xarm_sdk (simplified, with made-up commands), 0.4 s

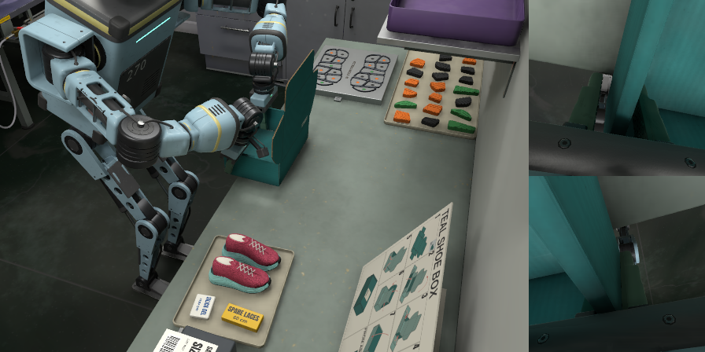R 429 -114 824, -30 0 -95, 1 -100 0, 9. L 438 130 829, 3 0 -100, 2 -100 0, 30. Base. Camera 999 -1089 1751, -32 69 -65, 91 40 -3
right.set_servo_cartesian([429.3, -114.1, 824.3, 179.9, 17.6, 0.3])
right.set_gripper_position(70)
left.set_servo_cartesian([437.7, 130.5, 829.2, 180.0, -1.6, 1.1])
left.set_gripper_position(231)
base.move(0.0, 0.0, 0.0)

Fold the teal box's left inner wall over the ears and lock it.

right.set_servo_cartesian([427.5, -114.6, 819.1, 179.9, 20.1, 0.1])
right.set_gripper_position(35)
left.set_servo_cartesian([437.7, 127.3, 822.6, 180.1, -0.9, 1.6])
left.set_gripper_position(122)
base.move(0.1, 0.1, 0.0)
